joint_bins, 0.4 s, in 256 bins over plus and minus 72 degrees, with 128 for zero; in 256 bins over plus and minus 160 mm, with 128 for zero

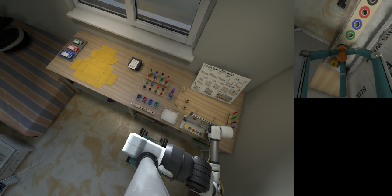R joints -15 35 1 120 33 -99 18, 341 -417 77, 3 -2 -100, 100 -3 3, 15, tips 0 -15 198, 10 6 199, -14 7 199. Torso joints 502. Base. Camera 24 14 1255, 33 16 -93, 42 -91 0

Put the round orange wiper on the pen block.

128 128 128 128 128 129 128 0 128 128 128 128 128 128 128 128 128 128 128 128 128
